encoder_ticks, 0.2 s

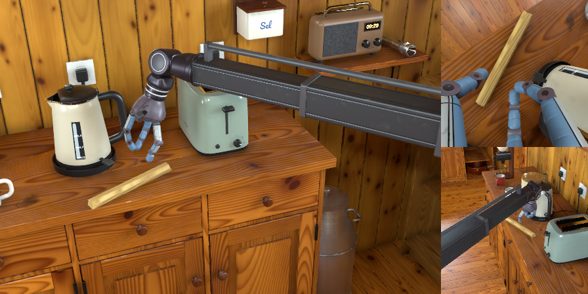R joints -82 276 274 18 -75 7, 122 1053 102, -27 29 -92, 33 92 20, 33, tips 0 -56 147, 7 4 147, -7 4 147. Torso joints 728. Camera -1017 245 857, 79 38 -48, 43 -90 -2
1115,276,274,2257,1192,2131,33,0,-56,147,7,4,147,-7,4,147,728

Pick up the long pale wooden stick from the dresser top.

1115,275,274,2258,1193,2130,32,0,-56,147,7,5,147,-7,5,147,700
